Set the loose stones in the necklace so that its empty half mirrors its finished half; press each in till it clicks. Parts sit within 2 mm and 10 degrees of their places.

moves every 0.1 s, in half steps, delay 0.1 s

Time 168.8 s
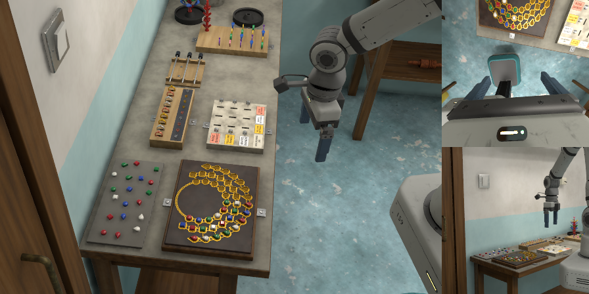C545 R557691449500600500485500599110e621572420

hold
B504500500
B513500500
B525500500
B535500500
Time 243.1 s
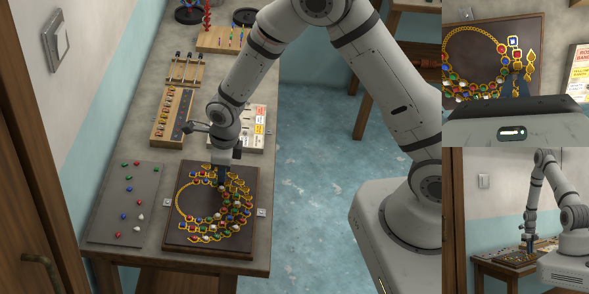C545 R510742467500600501513499599015e548600444

R500480500
R492476503
R482482505500504500500
R459492511500510500500
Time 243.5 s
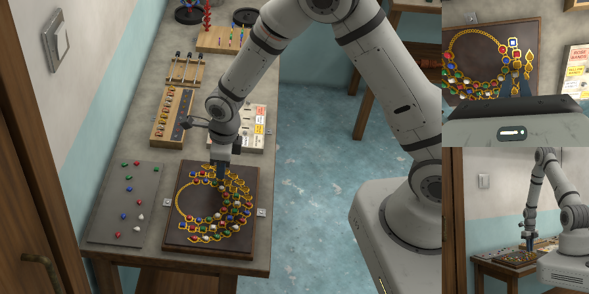C545 R508737467500600501514499599015e550598443

R431500516500518500500
R409500522498524500500
R403500524498526500500
R403500524500526500500
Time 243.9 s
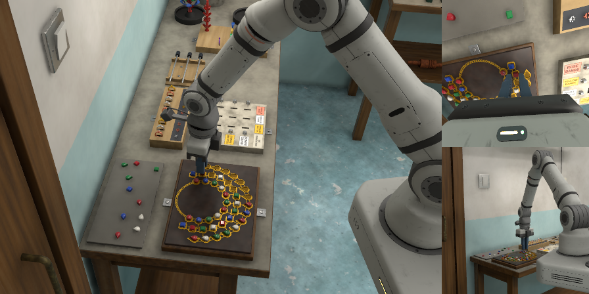C545 R495737471500600501526499596015e545603444

R403500524500524500500
R403502524500524502503
R403506524500524502500
R403512522500526502500
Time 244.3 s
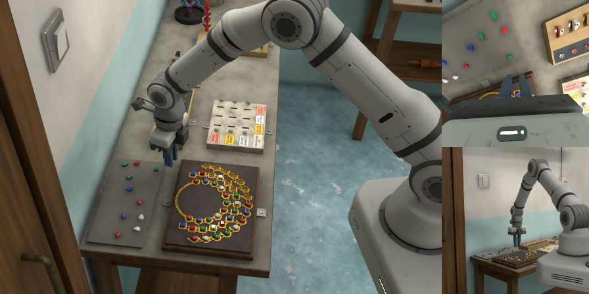C545 R476738476500600500543500590015e537613445

R403520524500526502500
R417526521500522502500
R443528516500514500500
R468520508500508502500
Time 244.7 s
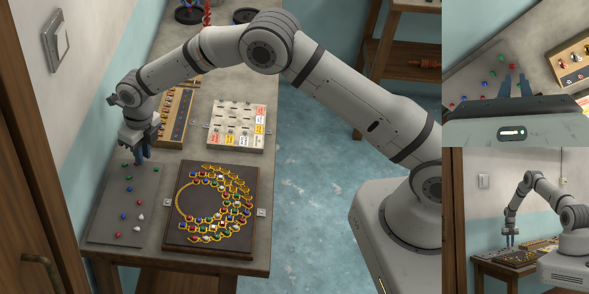C545 R458742481500600500557500582018e528628447

R488510503
hold
hold
hold
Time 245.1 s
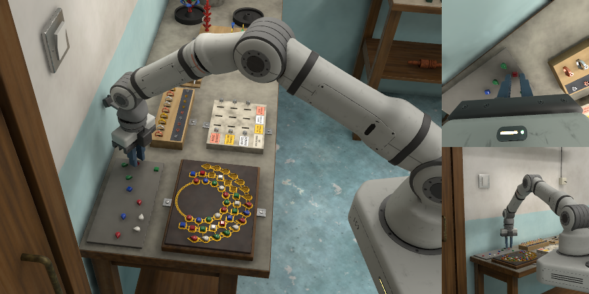C545 R455744482499600500559500581018e526633448

R500508500
R500514500
R500514500
R500506500
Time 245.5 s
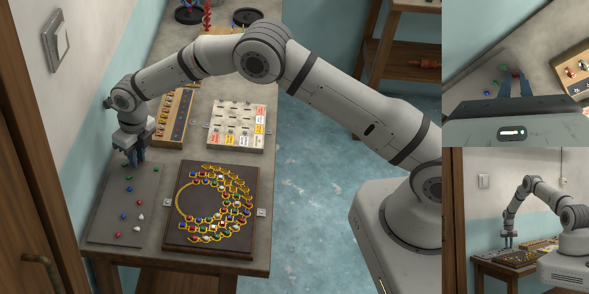C545 R455746482499600500559500581018e525634448

hold
R502500500500500500482
hold
hold
hold
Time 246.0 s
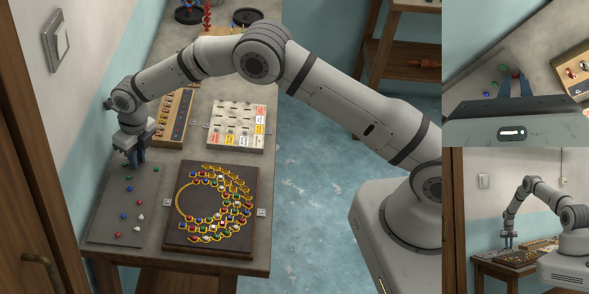C545 R455746482499600500559500581016e525635448

hold
hold
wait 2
R500486500
R502472500
